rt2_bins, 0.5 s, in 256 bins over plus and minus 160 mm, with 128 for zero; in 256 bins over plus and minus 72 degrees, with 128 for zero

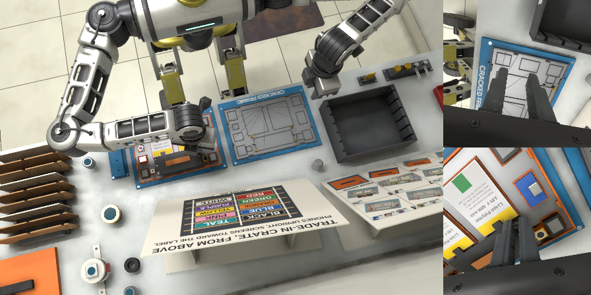R 361 -83 25, 1 -1 -100, 39 92 0, 7. L 310 255 111, 0 0 -100, 100 -1 0, 25. Base. Camera 668 -67 989, -29 5 -96, 25 97 -2

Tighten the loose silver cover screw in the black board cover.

0 128 129 128 128 128 49 255 128 128 128 128 128 128 197 128 128 128
